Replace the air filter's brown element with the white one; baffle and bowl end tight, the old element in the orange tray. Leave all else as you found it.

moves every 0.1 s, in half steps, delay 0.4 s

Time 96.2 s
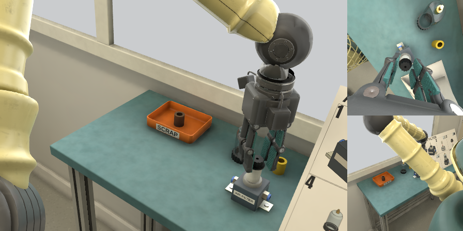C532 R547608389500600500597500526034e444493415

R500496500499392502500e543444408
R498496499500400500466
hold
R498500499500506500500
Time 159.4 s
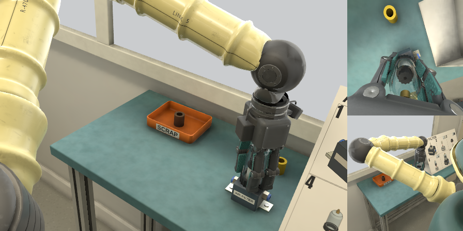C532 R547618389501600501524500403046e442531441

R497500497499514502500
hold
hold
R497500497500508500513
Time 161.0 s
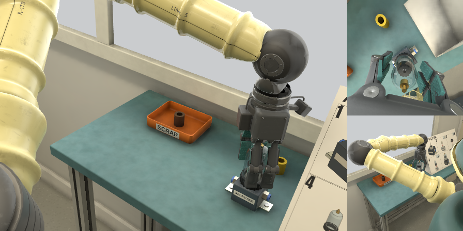C532 R547612388500600500500500400070e440533441

R500410500e488464478
R499414502e489466480
R498430501e492472483
R498452499
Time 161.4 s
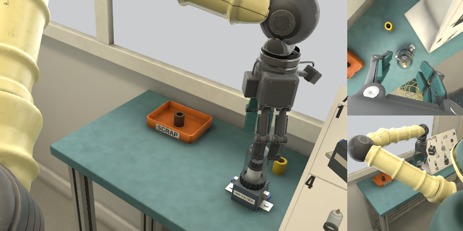C532 R547595388501600500500500400070e437525437

R500476500
hold
hold
hold
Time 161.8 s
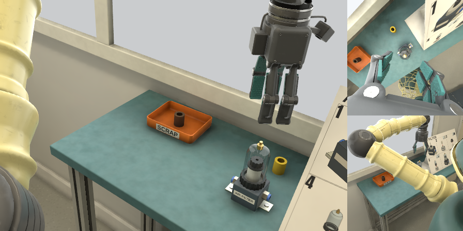C532 R546577388501600500500500400070e434518433

hold
hold
hold
hold
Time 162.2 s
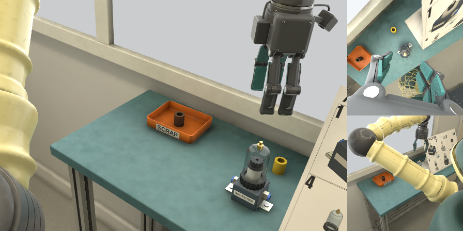C532 R547574388501600500500500400070e434517432

hold
hold
hold
hold
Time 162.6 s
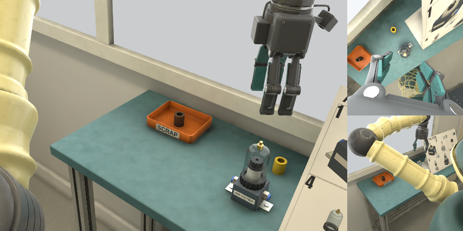C532 R547574388500600500500500400070e434517432

hold
hold
hold
hold
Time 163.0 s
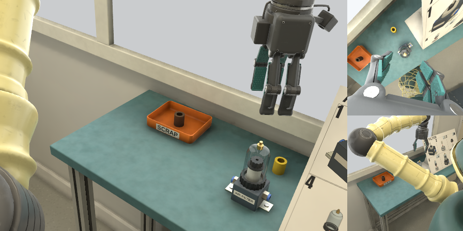C532 R547574388500600500500500400070e434517432

done
